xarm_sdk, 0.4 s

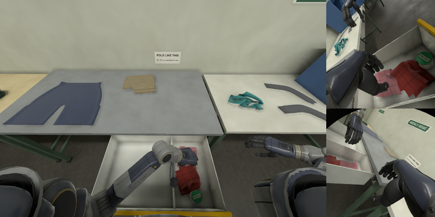R 308 -465 923, 21 36 -91, 46 78 42, 60, tips 15 10 124, 21 84 125, 4 85 125, -13 85 122, -28 87 110. L 255 -127 860, 2 -7 -100, -12 99 -7, 38, tips 15 -20 124, 21 -73 125, 4 -73 125, -12 -74 122, -27 -76 110. Base. Head 0 50. Camera 109 -2 1493, 64 0 -77, 0 -100 0
right.set_servo_cartesian([307.7, -464.5, 922.9, 155.2, -0.1, 149.8])
right.set_gripper_position(529)
right.move_thumb(15.3, 9.5, 124.1)
right.move_index(21.0, 83.8, 125.3)
right.move_middle(3.9, 84.7, 124.9)
right.move_ring(-13.0, 84.5, 121.7)
right.move_little(-28.1, 87.0, 109.6)
left.set_servo_cartesian([255.1, -126.6, 860.4, -176.1, 0.5, -173.1])
left.set_gripper_position(337)
left.move_thumb(14.5, -20.3, 124.5)
left.move_index(21.4, -73.2, 125.2)
left.move_middle(4.0, -73.4, 125.3)
left.move_ring(-12.4, -73.7, 122.0)
left.move_little(-27.4, -75.8, 109.6)
base.move(0.0, 0.0, 0.0)
head.move(0.1, 49.8)

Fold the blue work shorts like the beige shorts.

right.set_servo_cartesian([308.0, -464.5, 922.8, 155.3, -0.1, 149.8])
right.set_gripper_position(532)
right.move_thumb(15.0, 10.1, 124.1)
right.move_index(21.0, 84.0, 125.3)
right.move_middle(4.0, 84.2, 125.0)
right.move_ring(-13.0, 84.7, 121.7)
right.move_little(-27.9, 86.5, 109.6)
left.set_servo_cartesian([268.7, -97.9, 871.9, -175.0, 0.1, -170.8])
left.set_gripper_position(345)
left.move_thumb(14.7, -20.5, 124.5)
left.move_index(21.4, -73.9, 125.2)
left.move_middle(4.0, -74.1, 125.3)
left.move_ring(-12.4, -74.4, 122.0)
left.move_little(-27.4, -76.8, 109.6)
base.move(0.0, 0.1, 0.0)
